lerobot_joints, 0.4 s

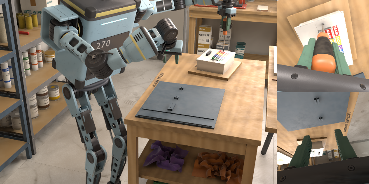R joints 91 12 -51 78 -85 101 126, 488 10 1101, -27 49 -83, -87 -48 0, 44. L joints 67 89 -33 72 -96 105 55, 345 707 1086, 1 0 -100, 96 -29 1, 29. Torso joints 472. Base. Camera 1457 -1217 1678, -62 65 -43, 73 69 -1
{"right_j1.pos": 91.5, "right_j2.pos": 11.8, "right_j3.pos": -51.4, "right_j4.pos": 78.1, "right_j5.pos": -85.0, "right_j6.pos": 101.4, "right_j7.pos": 126.0, "right_grip.pos": 40, "left_j1.pos": 67.1, "left_j2.pos": 89.2, "left_j3.pos": -33.2, "left_j4.pos": 71.7, "left_j5.pos": -95.5, "left_j6.pos": 104.5, "left_j7.pos": 54.8, "left_grip.pos": 26, "t1.pos": 471.6, "forward.pos": 0.0, "left.pos": 0.0, "turn_left.pos": 0.0}

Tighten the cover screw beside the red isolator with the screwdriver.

{"right_j1.pos": 91.6, "right_j2.pos": 11.7, "right_j3.pos": -51.4, "right_j4.pos": 78.0, "right_j5.pos": -85.1, "right_j6.pos": 101.4, "right_j7.pos": 125.9, "right_grip.pos": 40, "left_j1.pos": 66.2, "left_j2.pos": 88.6, "left_j3.pos": -32.1, "left_j4.pos": 71.3, "left_j5.pos": -96.1, "left_j6.pos": 104.9, "left_j7.pos": 3.9, "left_grip.pos": 0, "t1.pos": 471.4, "forward.pos": 0.2, "left.pos": -0.1, "turn_left.pos": 0.0}
